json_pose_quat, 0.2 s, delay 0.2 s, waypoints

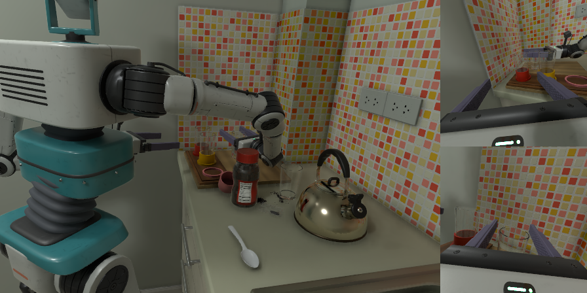R 657 -143 118, 49 87 10, 87 -50 5, 88. L 436 26 99, 92 -36 -12, -36 -93 -1, 128. Base. Camera -403 -654 437, 84 45 -32, 48 -87 5
{"right": {"position": [0.657, -0.143, 0.118], "rotation": [0.358, -0.571, -0.352, -0.650], "gripper": 0.088}, "left": {"position": [0.436, 0.026, 0.099], "rotation": [0.121, 0.737, -0.141, 0.650], "gripper": 0.128}, "base": [0.000, 0.000, 0.000]}

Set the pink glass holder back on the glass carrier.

{"right": {"position": [0.657, -0.143, 0.138], "rotation": [0.357, -0.572, -0.351, -0.650]}, "left": {"rotation": [0.118, 0.738, -0.144, 0.649]}}
